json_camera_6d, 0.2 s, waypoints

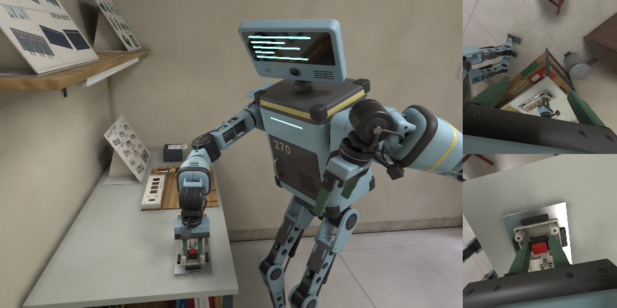R -129 329 1037, -2 94 35, -99 3 -13, 34. L 236 109 723, -18 84 51, -74 23 -63, 110. Base. Camera 715, 2 -94 -35
{"right": {"position": [-0.129, 0.329, 1.037], "rotation": [0.135, 0.349, -0.927, -0.991, 0.029, -0.133], "gripper": 0.034}, "left": {"position": [0.236, 0.109, 0.723], "rotation": [0.647, 0.496, -0.579, -0.740, 0.227, -0.633], "gripper": 0.110}, "base": [0.000, 0.000, 0.000]}

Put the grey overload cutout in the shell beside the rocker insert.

{"right": {"position": [-0.129, 0.311, 1.032], "rotation": [0.135, 0.349, -0.927, -0.991, 0.028, -0.133], "gripper": 0.034}, "left": {"position": [0.236, 0.109, 0.723], "rotation": [0.647, 0.496, -0.579, -0.740, 0.227, -0.633], "gripper": 0.110}, "base": [0.000, 0.000, 0.000]}
